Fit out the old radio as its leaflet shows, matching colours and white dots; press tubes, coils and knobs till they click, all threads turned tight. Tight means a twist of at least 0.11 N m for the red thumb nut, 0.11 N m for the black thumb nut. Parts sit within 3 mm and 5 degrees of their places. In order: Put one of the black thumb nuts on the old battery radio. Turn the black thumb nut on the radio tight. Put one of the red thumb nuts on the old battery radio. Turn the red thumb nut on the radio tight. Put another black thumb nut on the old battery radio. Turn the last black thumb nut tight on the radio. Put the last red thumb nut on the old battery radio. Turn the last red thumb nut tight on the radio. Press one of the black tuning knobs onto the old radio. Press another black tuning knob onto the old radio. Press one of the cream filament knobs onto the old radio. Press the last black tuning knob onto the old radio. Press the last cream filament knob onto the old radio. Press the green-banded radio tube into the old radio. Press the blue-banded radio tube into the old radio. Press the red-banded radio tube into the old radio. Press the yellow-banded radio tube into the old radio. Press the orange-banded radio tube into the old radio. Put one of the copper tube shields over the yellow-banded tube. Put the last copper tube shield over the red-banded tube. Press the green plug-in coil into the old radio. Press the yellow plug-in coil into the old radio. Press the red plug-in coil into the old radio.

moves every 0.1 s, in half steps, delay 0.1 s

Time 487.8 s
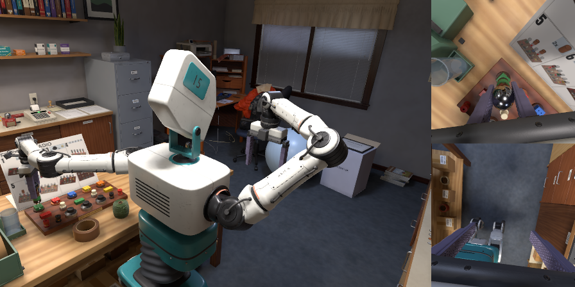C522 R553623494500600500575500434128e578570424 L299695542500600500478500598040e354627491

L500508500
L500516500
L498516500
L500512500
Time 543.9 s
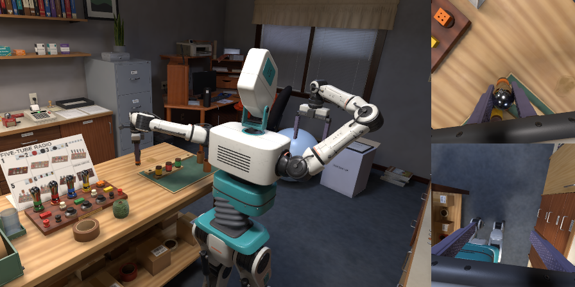C522 R620623573500600500576500435128e645570504 L390692645501600501481500598040e422610579

L424488433
L428490436
L441492447
L458494464498502502500
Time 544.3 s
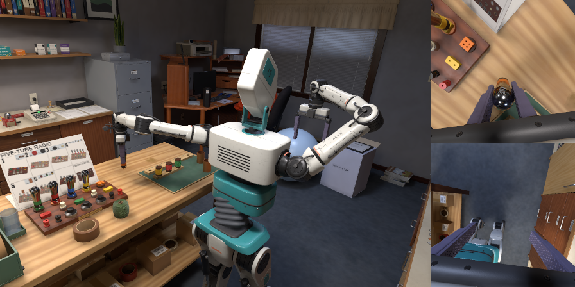C522 R620623573500600500576500435128e645570504 L374690630501600501481500598040e422612574

L478496482
hold
L500500500
hold
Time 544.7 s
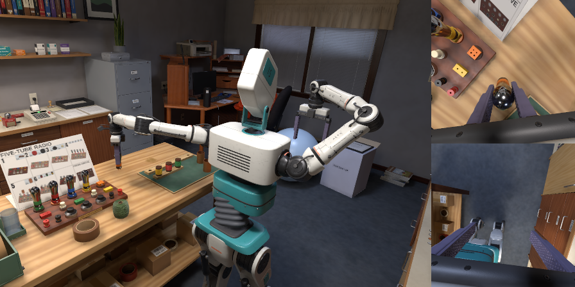C522 R620623573500600500576500435128e645570504 L370689627500600500482500598040e422612573

B498500500
B490500500
B476500500
B461500501
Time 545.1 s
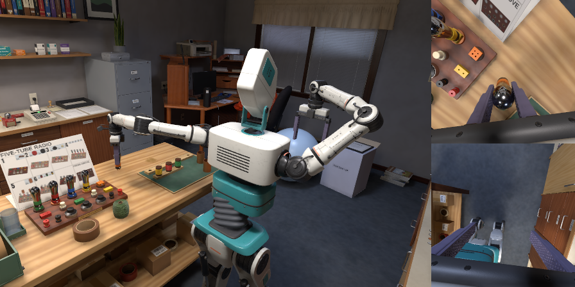C522 R619624572499600500576500435128e644570503 L368689625499600499482500598040e421612572

B452500501
B451500501
B457500501
B469500501
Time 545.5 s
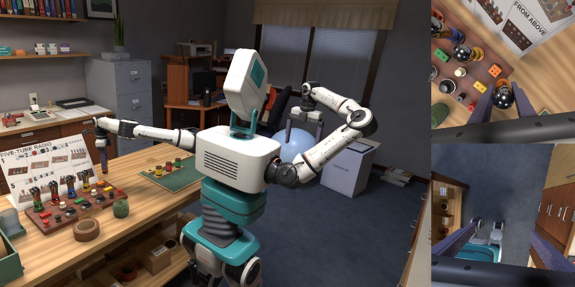C522 R604623555500600500576500435128e632570488 L354689608500600500481500598040e408612557

B485500500
hold
hold
hold
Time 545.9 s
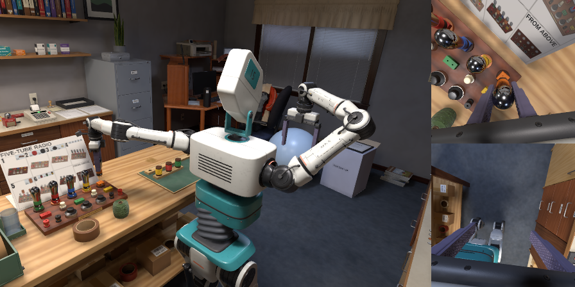C522 R601623551500600500576500435128e626570481 L351689604500600500481500598040e403612550

hold
hold
hold
hold
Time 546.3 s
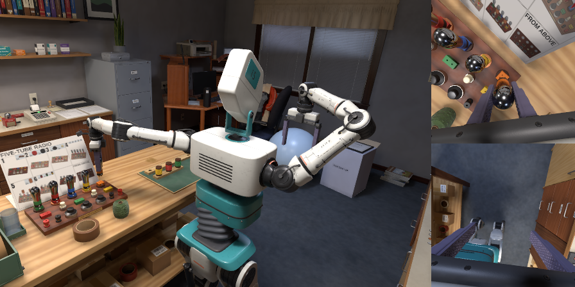C522 R601623551500600500576500435128e627570482 L351689604500600500481500598040e403612551

hold
L500510500
L500520498
L498524498
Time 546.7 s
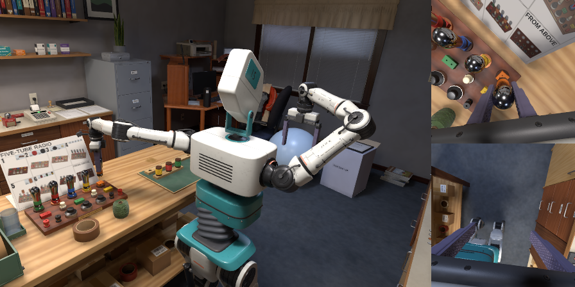C522 R601623551500600500576500435128e626570482 L351691604500600500481500598040e403612551

L498524498
L498524498
L500522498500498500500
L500518500
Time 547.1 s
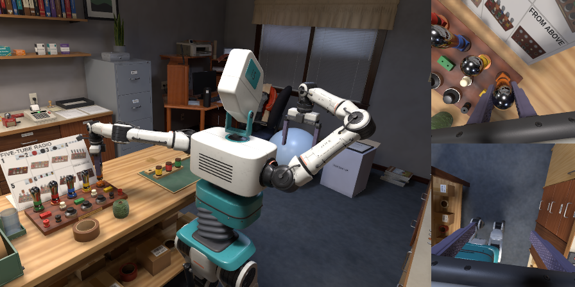C522 R601623551500600500576500435128e626570482 L350696603500600500481500598040e403615551

L500514500
L498512500
L500510500
L500506498
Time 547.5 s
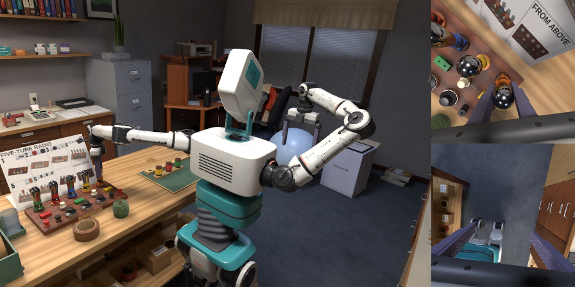C522 R601623551500600500576500435128e626570482 L350699603500600500480500598040e402617551

L500502498
hold
L500500500
L500502500
L500508500
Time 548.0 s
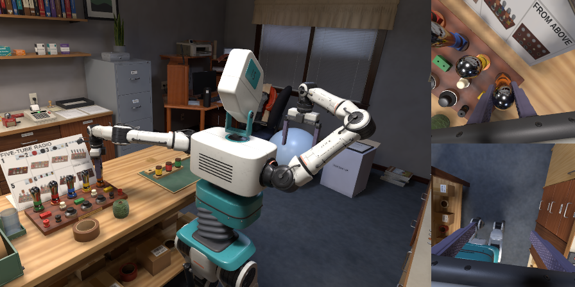C522 R601623551500600500576500435128e626570482 L350700603500600500480500598040e402617551

L500516500
L500522500
L500530500
L500530500
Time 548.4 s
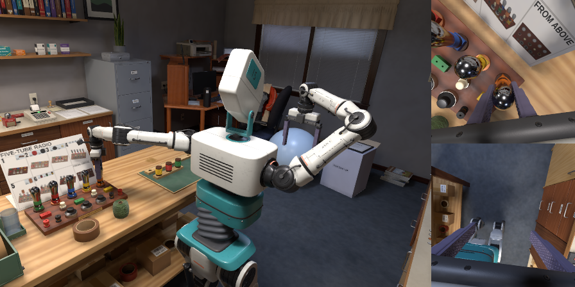C522 R602623551500600500576501435128e626570482 L350701603499600501480499598040e402618551

hold
L502520500
L502512500
L502510500
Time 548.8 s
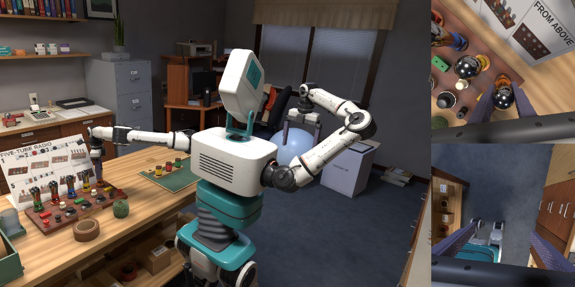C522 R601624551500600500576500435128e627570482 L350701603499600501480499598040e402618551

hold
hold
L500502500
L500494498
hold
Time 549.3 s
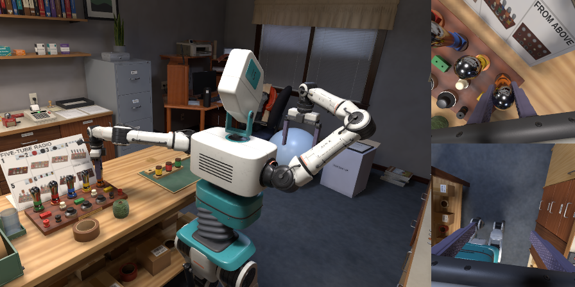C522 R601623551500600500576500435128e626570482 L350701603500600501480499598040e402618551

L500492498
hold
hold
L500492498498500500529
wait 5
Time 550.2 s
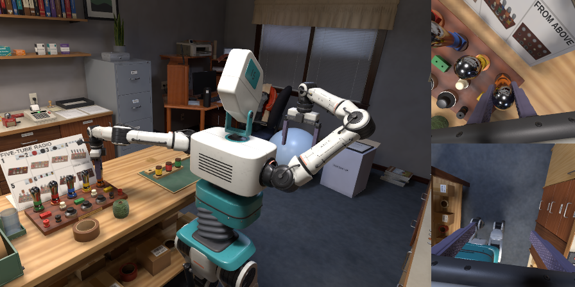C522 R601623551500600500576500435128e626570482 L350701603500600501480499598040e402617551

hold
L502502502
L500488502
L500462500
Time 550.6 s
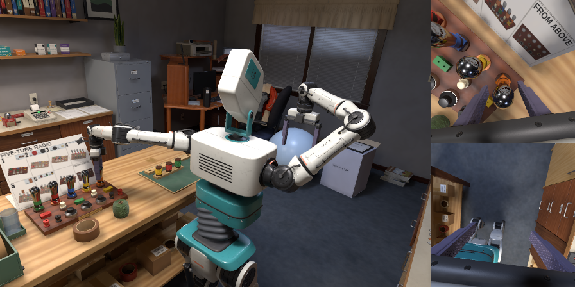C522 R601623551500600500576500435128e626570482 L350700603500600500480500598069e402617551

L502436498
L502420500
L507416505
L517416512e508466499
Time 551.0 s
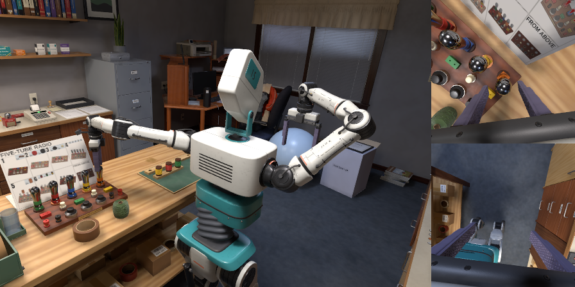C522 R601623551500600500576500435128e626570482 L350685603499600500480500598069e403610551

L536428525
L558450543
L575476555
L582498563
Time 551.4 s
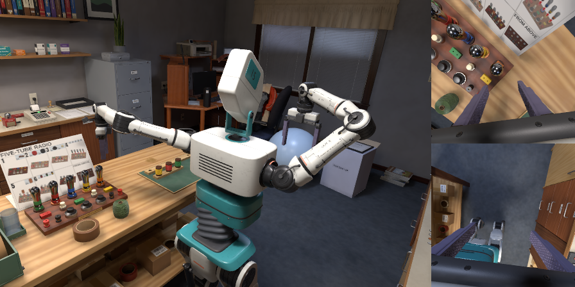C522 R601623551500600500576500435128e626570482 L360671610499600500480500598069e405602550

L584512565
L586516564502500498500
L586516564
L586516562
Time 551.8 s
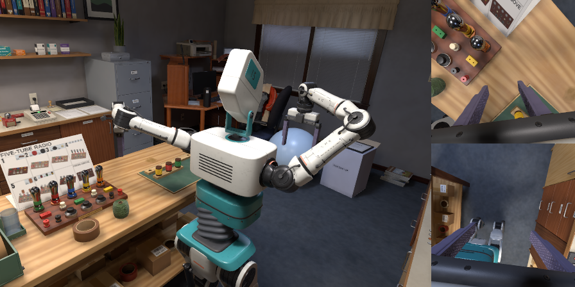C522 R601623551500600500576500435128e626570482 L379673624499600500480500598069e406599554

L586516562e498502540
L586516564e498506546
L586514564e501506552
L586514562
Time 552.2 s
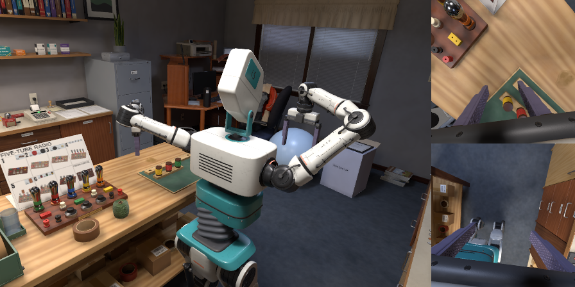C522 R601623551500600500576500435128e626570482 L398677638500600500480500598069e406598563

L586516562
L586516564
L586516564
L584516565
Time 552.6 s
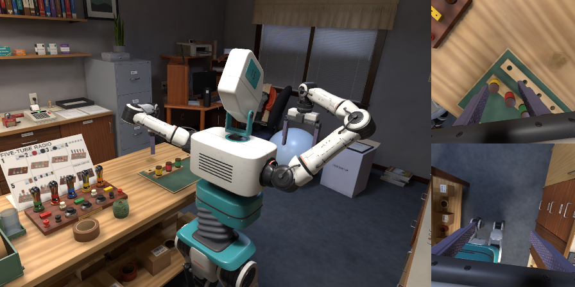C522 R601623551500600500576500435128e627570482 L417680652500600500480500598069e408600577

L584514563e517536573
L584514563e521546574
L586516564
L586516564
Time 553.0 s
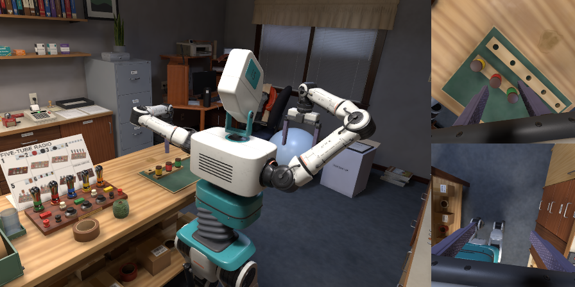C522 R601623551500600500576500435128e626570482 L436683666500600500480500598069e412608593

L586516562
L584516563
L584516565
L586516566
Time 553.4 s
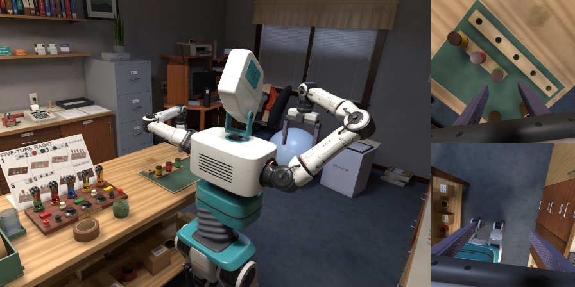C522 R601623551500600500576500435128e626570482 L455687680500600500480500598069e422623611

L586514564e590560566
L586514564e598538559
L584516563e603522555
L582520561
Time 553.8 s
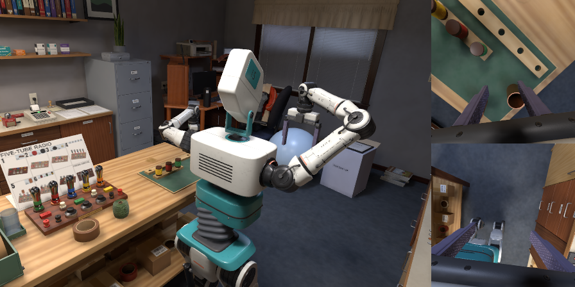C522 R601623551500600500576500435128e626570482 L474690694501600499480501598069e442637626

L563526548
L535536529
L511532515
L501518506
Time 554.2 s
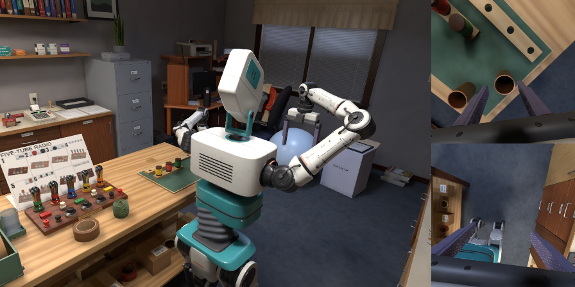C522 R601623551500600500576500435128e626570482 L486697702500600499480501598069e460638633

hold
hold
hold
hold
hold
